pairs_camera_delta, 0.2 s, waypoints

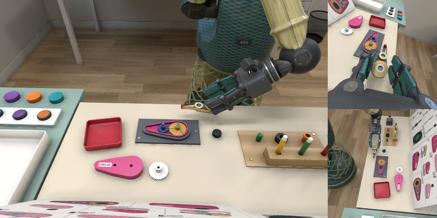R 141 -27 652, -79 43 43, 1 -69 72, 44. Camera 1311, -1 -72 -69

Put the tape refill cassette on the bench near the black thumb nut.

position x=+18 y=+14 z=+28 rotation rx=+0.5 ry=+0.5 rz=-0.3 grip=-10
